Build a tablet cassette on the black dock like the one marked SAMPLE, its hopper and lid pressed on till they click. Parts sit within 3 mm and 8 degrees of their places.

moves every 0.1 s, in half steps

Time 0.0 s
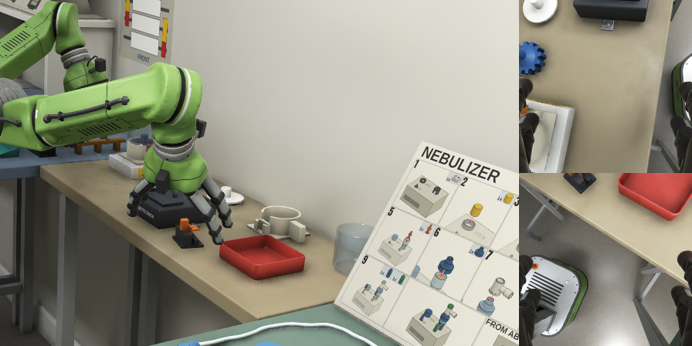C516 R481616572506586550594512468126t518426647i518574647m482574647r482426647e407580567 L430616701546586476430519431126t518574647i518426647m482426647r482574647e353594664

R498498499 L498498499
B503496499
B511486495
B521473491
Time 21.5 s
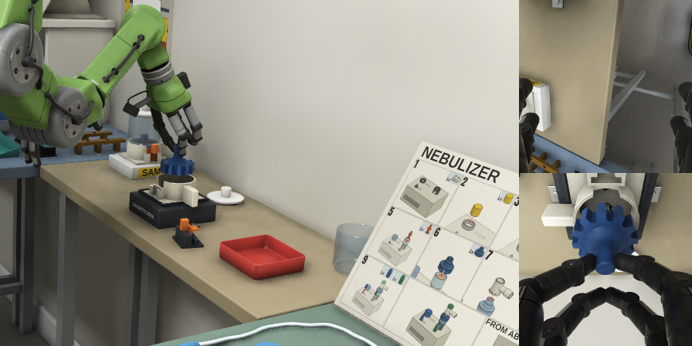C516 R475611664535590527440499580011t518487646i518514646m482505646r482495646e427582580 L413618675536591523431542441126t518574647i518426647m482426647r482574647e334598624

hold
hold
hold
R499502497
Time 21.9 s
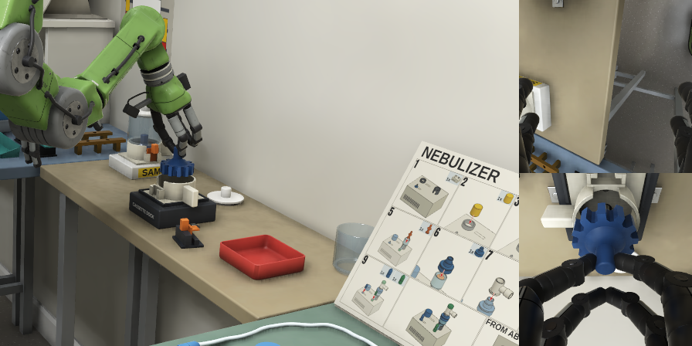C516 R475611664535590527440500580011t518487646i518514646m482505646r482495646e427582580 L413618675536591523431542441126t518574647i518426647m482426647r482574647e334598624

R498506499
R498508499501500498500
R498508499
R499510497
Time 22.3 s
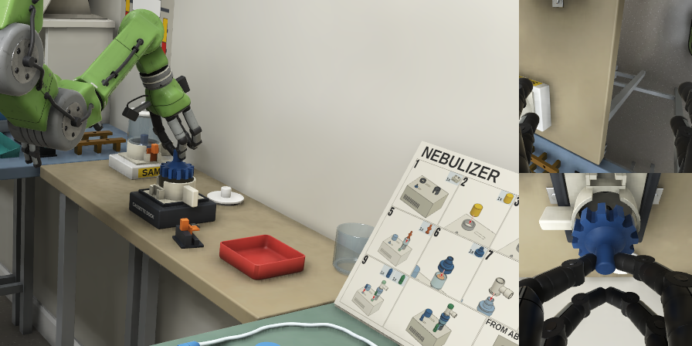C516 R475612664536589527440500580011t518487646i518514646m482505646r482495646e426583579 L413618675536591523431542441126t518574647i518426647m482426647r482574647e334598624

R499510497
R499510497
R498510499
R498510499
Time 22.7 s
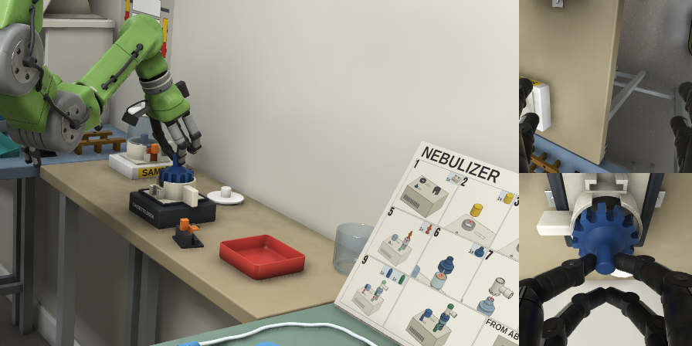C516 R475615664536589527440500580011t518487646i518514646m482505646r482495646e426583579 L413618675536591523431542441126t518574647i518426647m482426647r482574647e334598624

R499510497
R499510497
R499510497
R498510499
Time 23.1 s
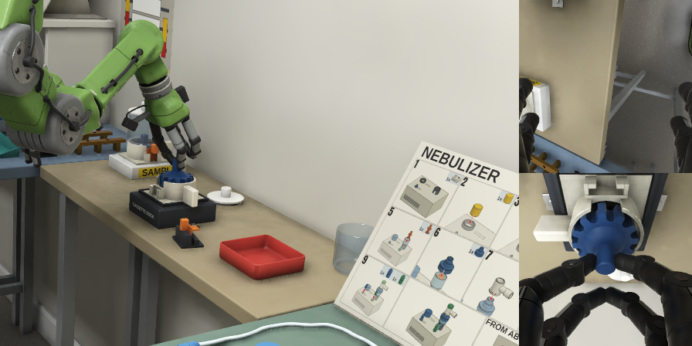C516 R475617664536589527440500580011t518487646i518514646m482505646r482495646e426584578 L413618675536591523431542441126t518574647i518426647m482426647r482574647e334598624

R499510497
R499510497
R499510497
R498512499e498498495
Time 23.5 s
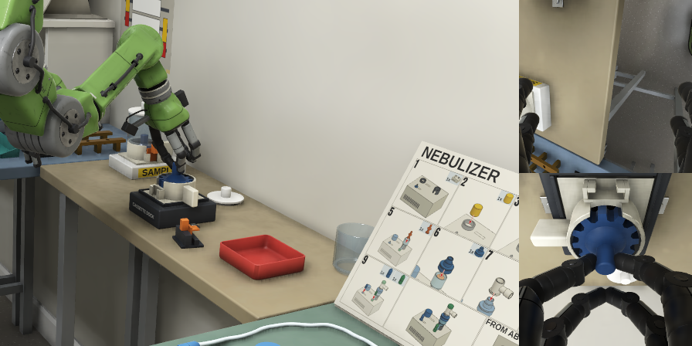C516 R475619664536589527440500580011t518487646i518514646m482505646r482495646e426585578 L413618675536591523431542441126t518574647i518426647m482426647r482574647e334598624

R499516497
R501498498500500500500
hold
hold
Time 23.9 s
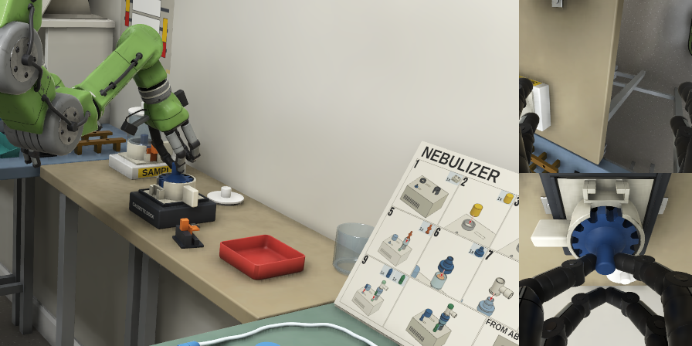C516 R475619664536589527440500580011t518487646i518514646m482505646r482495646e426584578 L413618675536591523431542441126t518574647i518426647m482426647r482574647e334597624

hold
R499500497
hold
R499500497500498500500
